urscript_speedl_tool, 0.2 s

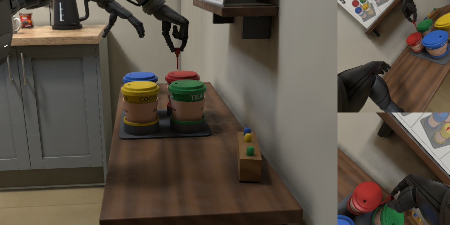R 20 165 1097, 5 100 0, 100 -5 7, 3, tips 13 29 104, 13 51 105, 5 38 53, -9 36 47, -18 35 42. L -154 169 1366, 0 100 0, -98 0 18, 81, tips 13 23 96, 18 -102 96, 3 -102 97, -11 -102 95, -23 -97 78. Base. Camera 370, 0 30 95, 100 1 0

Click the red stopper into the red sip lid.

speedl(in_tool([0.098, -0.029, 0.027, 0.05, -0.03, 0.00]), a=5) # right
rq_move(255) # right
set_thumb([0.000, 0.000, 0.000]) # right
set_index([0.000, 0.000, 0.000]) # right
set_middle([0.000, 0.000, 0.000]) # right
set_ring([0.000, 0.000, 0.000]) # right
set_little([0.000, 0.000, 0.000]) # right
speedl(in_tool([0.000, 0.000, 0.000, 0.00, 0.00, 0.00]), a=5) # left
rq_move(0) # left
set_thumb([0.000, 0.000, 0.000]) # left
set_index([0.000, 0.000, 0.000]) # left
set_middle([0.000, 0.000, 0.000]) # left
set_ring([0.000, 0.000, 0.000]) # left
set_little([0.000, 0.000, 0.000]) # left
set_base([0.000, 0.000, 0.00])
